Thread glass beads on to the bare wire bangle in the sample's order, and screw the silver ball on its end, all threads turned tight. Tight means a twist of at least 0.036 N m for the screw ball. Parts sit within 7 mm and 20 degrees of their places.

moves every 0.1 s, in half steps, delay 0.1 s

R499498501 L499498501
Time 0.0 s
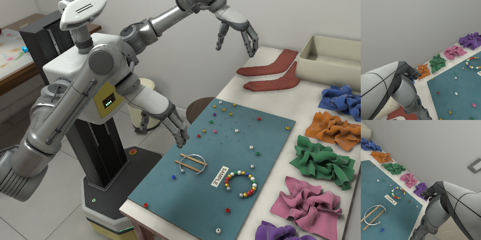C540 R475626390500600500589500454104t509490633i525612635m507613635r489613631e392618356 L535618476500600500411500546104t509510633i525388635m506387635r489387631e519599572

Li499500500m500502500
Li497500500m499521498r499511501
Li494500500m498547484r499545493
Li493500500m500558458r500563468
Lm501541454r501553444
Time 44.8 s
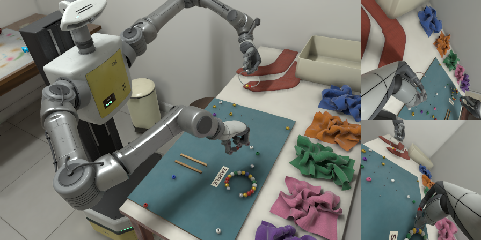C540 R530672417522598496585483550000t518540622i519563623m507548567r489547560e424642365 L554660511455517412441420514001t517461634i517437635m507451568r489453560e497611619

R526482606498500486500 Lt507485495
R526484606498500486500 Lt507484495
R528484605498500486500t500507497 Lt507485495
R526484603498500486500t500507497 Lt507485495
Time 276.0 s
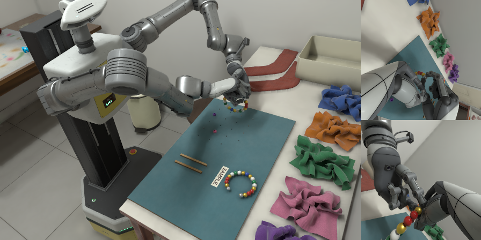C540 R544665467566575494575435507003t517537622i518565624m507548568r489546560e453590408 L535661473455507411446419521002t517462634i517437635m507451568r489453560e510609602

R497498497443432506500 Lt507485495
R496498498440430506500i500503500e472492463 Lt507485495
R496498501440430506500m500499504r500499504 Lt507485495
R497500497447438505500m500498507r500497507 Lt507485495
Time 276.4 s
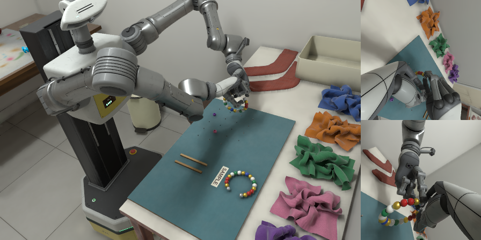C540 R544665468566575495560452564008t517533622i518568624m507548568r489546560e447587402 L535661473455507411445419521002t517462634i517437635m507451568r489453560e510609602

R499500493469464504500m500498508r500497507 Lt507485495
Rm500500507r500499506 Lt507485495
R496496501m499501505r500500504 Lt507485495
R496496501 Lt507485495
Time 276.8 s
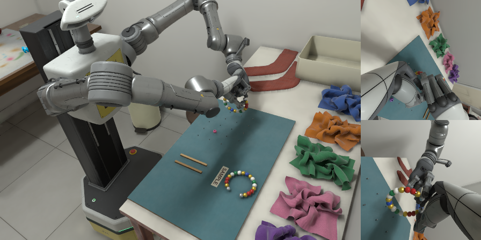C540 R544665467566575494544467583008t517533622i518569624m507546578r489543569e446591397 L535661473455507411446419521002t517462634i517437635m507451568r489453560e510609602

Lt507485495
Rm500500501r500500501 Lt507485495
R497500497 Lt507485495
Lt507485495
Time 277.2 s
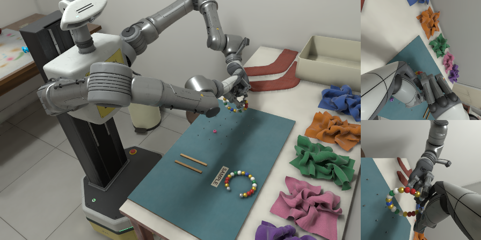C540 R544665467566575495544467583008t517533622i518569624m506547580r489543571e446591397 L535661473455507411446419521002t517462634i517437635m507451568r489453560e510609602

Lt507485495
Lt507485495
Lt507485495
Lt507485495
R497496500499496501500t501504500i500496500 Lt507485495
R497494500496494501500i500495500 Lt507485495
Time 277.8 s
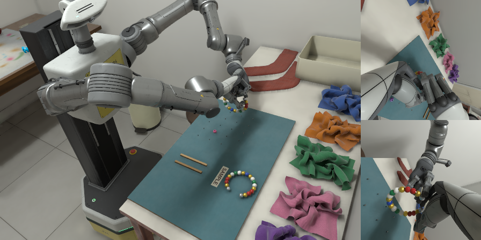C540 R544666467565575495544467583008t517533622i518569624m507547580r489543571e446592396 L535661473455507411446419521002t517462634i517437635m507451568r489453560e510609602

R497496500497494500500t501504500i500495500 Lt507485495
Rt501504500i501495500 Lt507485495
Rt501504500i501495500 Lt507485495
Rt500501500i500498499 Lt507485495
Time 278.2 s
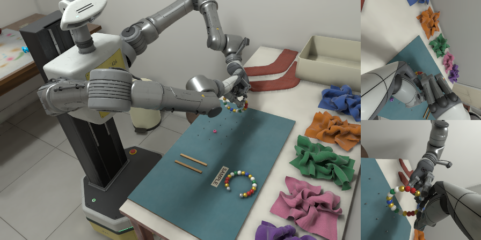C540 R544665467565576496542469585001t518538622i519564624m507547580r489543571e446594395 L535661473455507411446419521001t517462634i517437635m507451568r489453560e510609602

R499498501513514499500t500504498i500496497m500500498r500500498 Lt507485495
R499498501531536499500t501507497i501493496m500500496r500500497e510458547 Lt507485495
R496498501541548498500t500507497r500500497 Lt507485495
R496496498543552496500t500507498i501493497m500500497r500500497 Lt507485495
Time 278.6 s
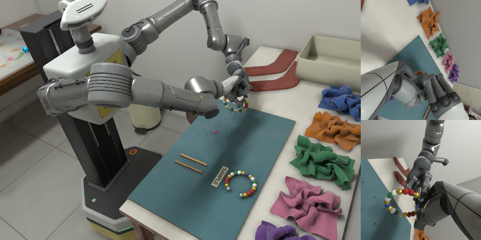C540 R544665467565576496554457572000t518538622i519563623m507547577r489543569e447587401 L535661473455507411446419521002t517462634i517437635m507451568r489453560e510609602

R496500496530540497500t500507498m500500497r500500497 Lt507485495
Rt500507498m500500497r500500497 Lt507485495
Rt500507498m500500497r500500497 Lt507485495
Rt500507498m500500497r500501497 Lt507485495
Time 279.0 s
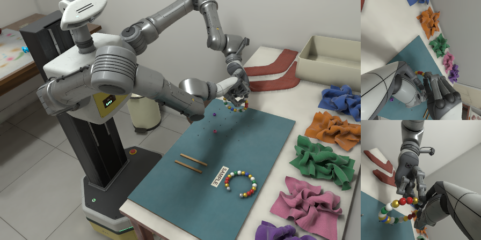C540 R544665467565576495567446551000t518539622i519563623m507547573r489543565e449586405 L535661473455507411446419521002t517462634i517437635m507451568r489453560e510609602

R497498500501500499500 Lt507485495
Rt500507498m500500497r500501497 Lt507485495
R497498500506506500500 Lt507485495
R497498500520524498500e513520502 Lt507485495
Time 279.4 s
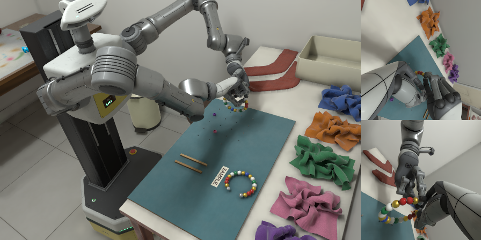C540 R544665467565576496567445550000t518539622i519563623m507547570r489545562e449586405 L535661473455507411446419521002t517462634i517437635m507451568r489453560e510609602

R497498500537542496500t500507498m500501498r500502499 Lt507485495
R496500498543552496500 Lt507485495
R496500498538548498500 Lt507485495
R496500498523528498500 Lt507485495
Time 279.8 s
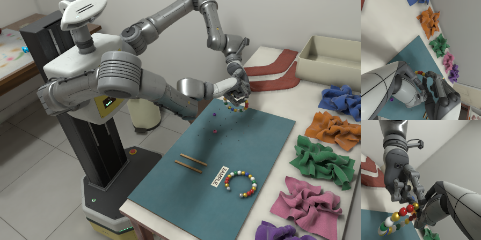C540 R544665467565576496576436514001t518539622i519563623m507548568r489546560e453591407 L535661473455507411445419521002t517462634i517437635m507451568r489453560e510609602

Lt507485495
Lt507485495
Lt507485495
Rt500504498i501495498 Lt507485495
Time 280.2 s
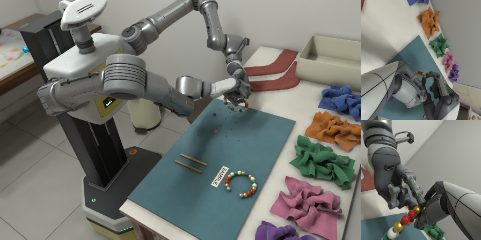C540 R544665467565576496576435503001t518539622i519563623m507548568r489547560e454592407 L535661473455507411445419521002t517462634i517437635m507451568r489453560e510609602

R499498501501502499500t500501500i500499500 Lt507485495
R497498500501504499500t500499500i500501500 Lt507485495
R497498500503504500500 Lt507485495
R497498500496494501500t500499500i500501500 Lt507485495
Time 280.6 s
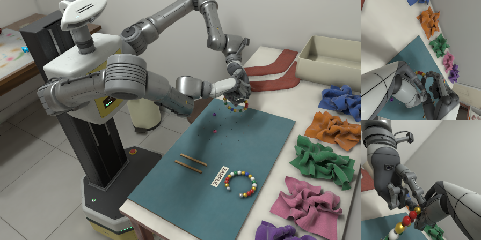C540 R544665467565576495576435501003t517537622i519565624m507548568r489547560e454593407 L535661473455507411446419521002t517462634i517437635m507451568r489453560e510609602

R500496500474468502500t500499500e486488488 Lt507485495
R499496499453442502500t499496500i499504500 Lt507485495
R497496497443430503500e470484467 Lt507485495
R497498497439428504500t500497500 Lt507485495
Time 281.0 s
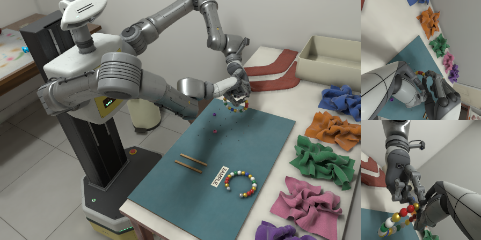C540 R544665467566575496569442544007t517534622i518568624m507548568r489547560e449589403 L535661473455507411446419521002t517462634i517437635m507451568r489453560e510609602

R497498500439428504500m500499505r500498504 Lt507485495
R496498496447438505500m500499506r500497507 Lt507485495
R498498491469464504500m500501508r500497507 Lt507485495
Rm500500507r500499506 Lt507485495
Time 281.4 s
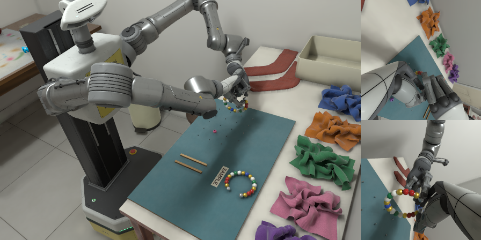C540 R544665467565575495544467584009t517533622i518569624m507547574r489543567e446593395 L535661473455507411446419521002t517462634i517437635m507451568r489453560e510609602

Rm500500506r500500504 Lt507485495
R497498500500498500500 Lt507485495
Lt507485495
R496498498m500500501r500500501 Lt507485495
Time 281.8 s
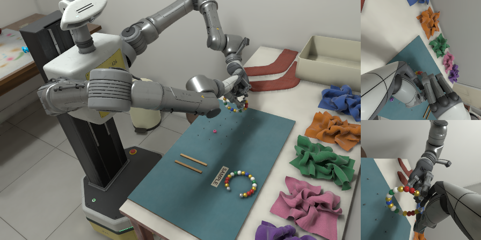C540 R544665467565576496543468585009t517533622i518569624m507547579r489543571e446594394 L535661473455507411446419521002t517462634i517437635m507451568r489453560e510609602

R496496501499500499500t500502500i500497500 Lt507485495
R497496503496496498500t501505500i501494500 Lt507485495
R497498503493492498500 Lt507485495
Rt501505500i501494499 Lt507485495
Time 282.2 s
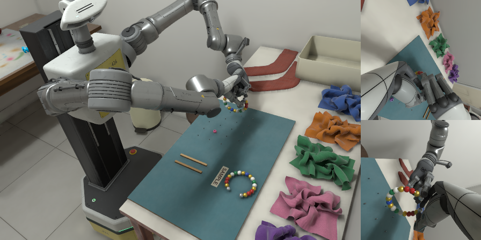C540 R544665467566575495540470587003t517537622i519565624m507547580r489543571e446594394 L535661474455507411446419521002t517462634i517437635m507451568r489453560e510609602

R497500497497498500500t500501500i500497499 Lt507485495
R497498500t500502499i500497498 Lt507485495
R496498501506506500500t500505498i501494497m500500497r500500497 Lt507485495
R497498503523526498500t500508497i501492496 Lt507485495
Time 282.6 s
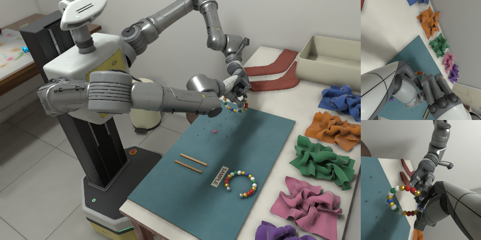C540 R544665467566575495541470586001t518537622i519563623m507547579r489543571e446594394 L535661473455507411446419521002t517462634i517437635m507451568r489453560e510609602

R496498501537542496500t500507498i501493497m500500496r500500497e511460544 Lt507485495
R497496500543550496500t500507498i501493497m500500497r500500497 Lt507485495
R496498498538546498500t500507498m500500497r500500497 Lt507485495
R496500496523530498500t500507498m500500497r500500497 Lt507485495
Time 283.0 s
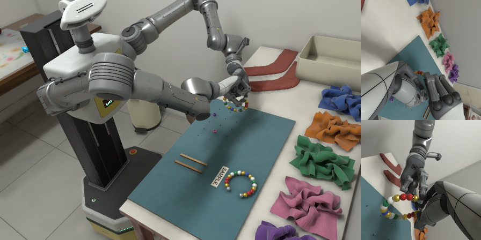C540 R544665467565576495563449558000t518538622i519563623m507547575r489544566e448587402 L535661474455507411446419521002t517462634i517437635m507451568r489453560e510609602

Rt500507498m500500497r500501497 Lt507485495
Lt507485495
Rt500507498m500500497r500501497 Lt507485495
Lt507485495
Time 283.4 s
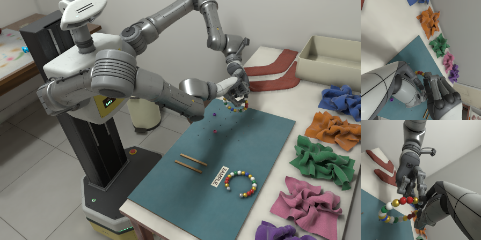C540 R544665467565576495566447553000t518539622i519563624m507547571r489545563e448587403 L535661473455507411446419521002t517462634i517437635m507451568r489453560e510609602

Rt500506498m500501497r500501498 Lt507485495
R497498500514514498500e508506509 Lt507485495
R497498500531534496500 Lt507485495
R497498500541548495500t500506498m500501499r500501499 Lt507485495
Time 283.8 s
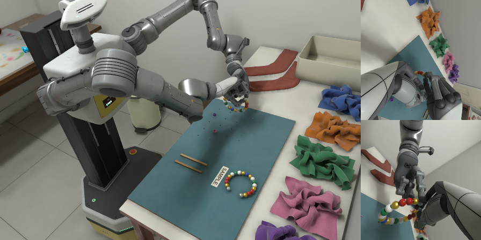C540 R544665467566575495570441540000t518539622i519563624m507548568r489546561e450588405 L535661473455507411445419521002t517462634i517437635m507451568r489453560e510609602

R496500498543552496500e529522525 Lt507485495
R496502498531538499500 Lt507485495
R497500500514518498500 Lt507485495
Rt500506498 Lt507485495
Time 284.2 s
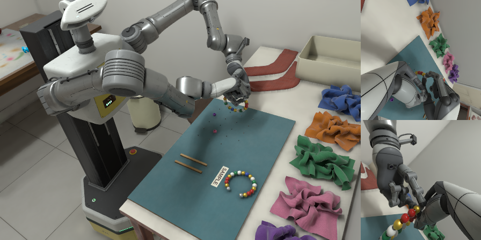C540 R544665467565575495576435507001t518539622i519563624m507549568r489546560e453591408 L535661474455507411446419521002t517462634i517437635m507451568r489453560e510609602

Rt500503499i501495498 Lt507485495
Rt500502500i501497499m500499502r500500501 Lt507485495
R497498500t500502500m500499503r500499502 Lt507485495
Rt500503500m500499503r500499503 Lt507485495
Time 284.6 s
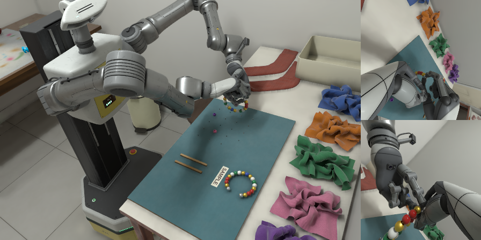C540 R544665467566575495575435507001t518538622i519563624m507548569r489546561e454591408 L535661473455507411446419521002t517462634i517437635m507451568r489453560e510609602

R497498500t500503499m500500502 Lt507485495
Lt507485495
Lt507485495
Lt507485495
Lt507485495
Rt500502500i500498499 Lt507485495
R497498500501502499500t500501500i500499500 Lt507485495
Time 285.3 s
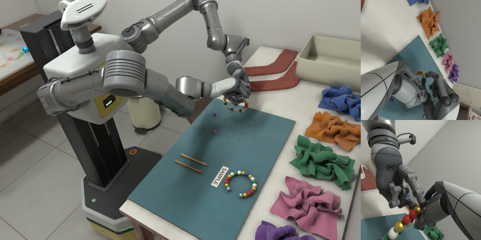C540 R544665467566575495575435507001t518538622i519563624m507548571r489545563e454591408 L535661473455507411446419521002t517462634i517437635m507451568r489453560e510609602

R497498500503502500500t500499500i500501500 Lt507485495
R497498500503502500500 Lt507485495
R499496499494494500500t500499500i500501500 Lt507485495
R499496501473470503500t500499500i500501500e486486491 Lt507485495
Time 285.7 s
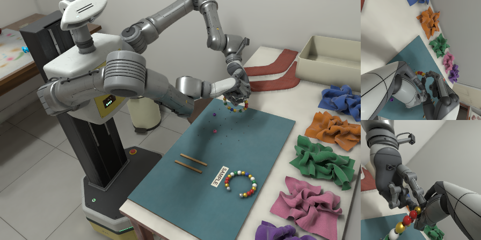C540 R544665467566575495575435505003t517537622i519565624m507548571r489545563e454591408 L535661473455507411446419521002t517462634i517437635m507451568r489453560e510609602

R500496500452444503500t500496500i500504500e476478479 Lt507485495
R499498499443432503500t499495500 Lt507485495
R497498497442430504500e475500461 Lt507485495
R496500498440430506500t500499500m500500501r500500501 Lt507485495
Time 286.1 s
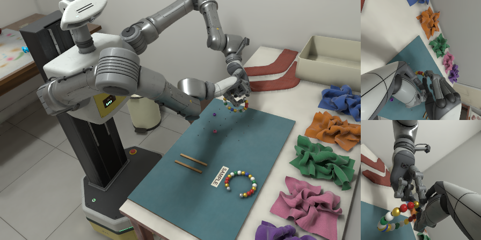C540 R544665468566575495565446554009t517533622i519568624m507548571r489545563e448587403 L535661473455507411445419521002t517462634i517437635m507451568r489453560e510609602

R497500497446440506500i499500499m500499504r500499504 Lt507485495
R499498493469464504500m500499506r500499505 Lt507485495
Rm500500506r500499505 Lt507485495
R496498498m500500504r500499504 Lt507485495
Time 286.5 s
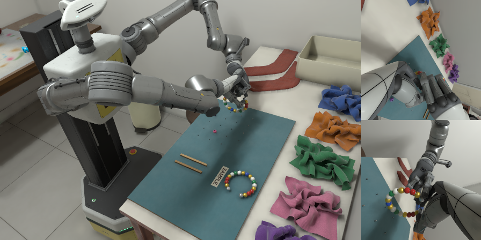C540 R544665467566575495542469585009t517533622i518569623m507547576r489544568e446592396 L535661473455507411446419521002t517462634i517437635m507451568r489453560e510609602

Lt507485495
Rm500500502 Lt507485495
Rr500500501 Lt507485495
Rt500503500i500496500 Lt507485495
R497498497501500501500t501504500 Lt507485495
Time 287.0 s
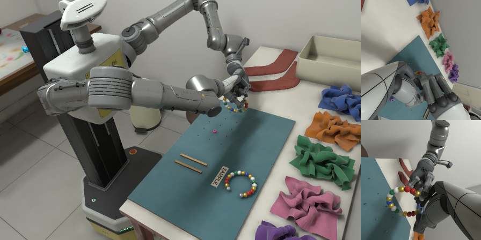C540 R544665467566575495542469585009t517533622i518569623m507547580r489543571e446593395 L535661473455507411446419521002t517462634i517437635m507451568r489453560e510609602

Rt501504500i501495500 Lt507485495
Rt501504500i501495500 Lt507485495
Rt501504500i501495500 Lt507485495
Rt500501500i500499499 Lt507485495
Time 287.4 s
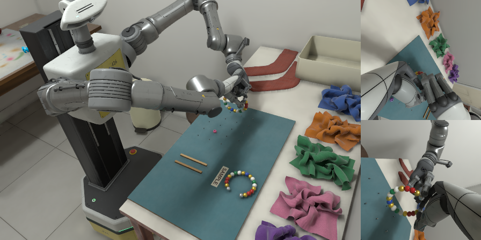C540 R544665467565576495542469585002t517537622i519564624m507547580r489544571e446593395 L535661473455507411446419521001t517461634i517437635m507451568r489453560e510609602

R497498503513514499500t500503499i500497498m500500498r500500498 Lt507485495
R497498503531534499500t501506497i501494496m500500496r500500497 Lt507485495
R496498501541548498500t500507497i501493496r500500497e513464547 Lt507485495
R496498498543552496500t500508498i501493497m500500497r500500497 Lt507485495
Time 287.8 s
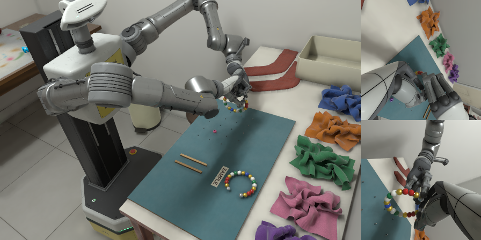C540 R544665467564576497554457572001t518538622i519563623m507547577r489544569e447588400 L535661473455507411446419521002t517462634i517437635m507451568r489453560e510609602

R496498496530538497500t500507498m500500497r500500497 Lt507485495
R496500496514518498500t500507498m500500497r500500497 Lt507485495
Rt500506498m500500497r500500497 Lt507485495
Rt500504499i501496499m500500497r500501497 Lt507485495
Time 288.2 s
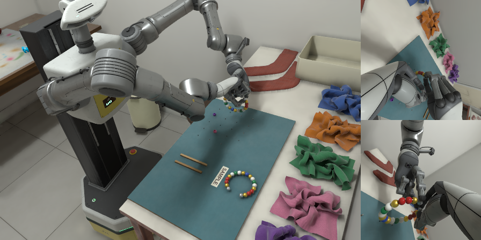C540 R544665467565576496567446550001t518538622i519563623m507547574r489544565e449587403 L535661473455507411446419521002t517462634i517437635m507451568r489453560e510609602

Rt500502499i501497499m500500497e504496510 Lt507485495
R497498500513516499500m500501498r500501499 Lt507485495
R499498501530536497500m500501500e518524505 Lt507485495
R497500500541550498500t500504499 Lt507485495
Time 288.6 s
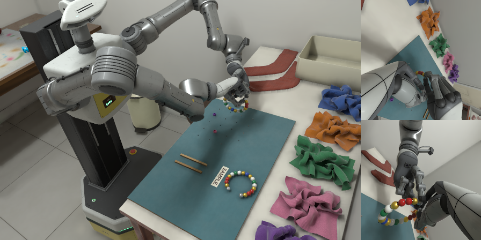C540 R544665467565576496570442542002t518537622i519563624m507548570r489545563e450588405 L535661473455507411445419521002t517462634i517437635m507451568r489453560e510609602

R494502497543552496500t500505499i500496498 Lt507485495
R494500497530538497500t500506499i500495498m500500499r500501499 Lt507485495
R496500498513518499500i501494497m500500498 Lt507485495
Rt500506498r500501498 Lt507485495
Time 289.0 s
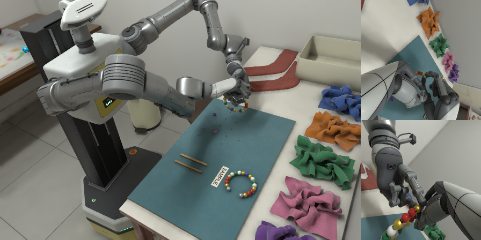C540 R544665467565576496576436504001t518538622i519563624m507548571r489545562e454592406 L535661473455507411446419521002t517462634i517437635m507451568r489453560e510609602

R497498500t500506498m500500498 Lt507485495
Lt507485495
R499498501501500499500t500503499i500497499m499500500 Lt507485495
R497498500501502499500t500499500i499500500m500500501r500500501 Lt507485495
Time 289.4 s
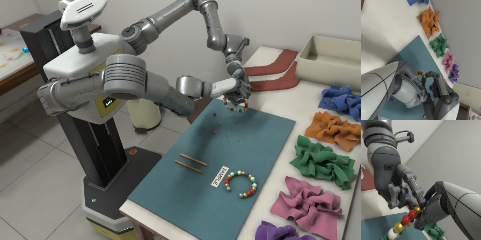C540 R544665467564576495576436503001t518538622i519563623m507548568r489546561e454593407 L535661473455507411446419521002t517462634i517437635m507451568r489453560e510609602

R497498500503504500500i500501500 Lt507485495
Rt500499500 Lt507485495
R497498500484482501500t500499500i500501500 Lt507485495
R499496499460452501500t500498500i500502500e477484478 Lt507485495
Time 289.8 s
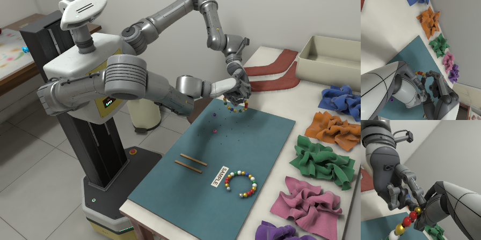C540 R544665467564576495577436502004t517536622i519564624m507548569r489546562e453592406 L535661473455507411446419521002t517462634i517437635m507451568r489453560e510609602

R497496497446434503500t500497500i500504500 Lt507485495
R496496496442428504500e469488463 Lt507485495
R497496497440428503500m500499502r500499502 Lt507485495
R497498497442428504500t500499500i499501500m500499506r500498505 Lt507485495
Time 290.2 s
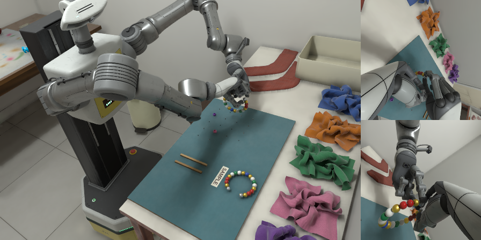C540 R544665467565576496563449558008t517534622i519568624m507548569r489546562e447589400 L535661473455507411445419521002t517462634i517437635m507451568r489453560e510609602

R497500494456450505500m499500506r500499506 Lt507485495
R498498489479476503500m499500507r500499506 Lt507485495
Rm500500505r500499504 Lt507485495
Rm500500502r500499503 Lt507485495
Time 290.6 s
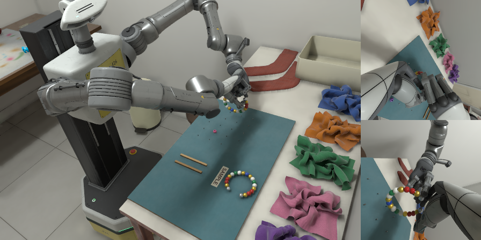C540 R544665466565576495543469585009t517533622i518569624m507547577r489544569e446594394 L535661473455507411446419521002t517462634i517437635m507451568r489453560e510609602

Ri500499500m500500502 Lt507485495
R499500501496498498500t501504500i501496500 Lt507485495
R500498503490496498500i501495500 Lt507485495
R498498504490496498500t501505500i501495500 Lt507485495
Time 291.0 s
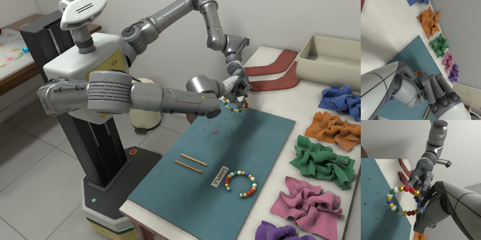C540 R544665467565576495542470586006t517535622i519567624m507547580r489543571e446593395 L535661473455507411446419521002t517462634i517437635m507451568r489453560e510609602

Rt501505500i500495500 Lt507485495
Rt500499500i500495500 Lt507485495
R497498497t500502499i500497498 Lt507485495
R497498500514514498500t500505498i501495497m500500498r500500498 Lt507485495
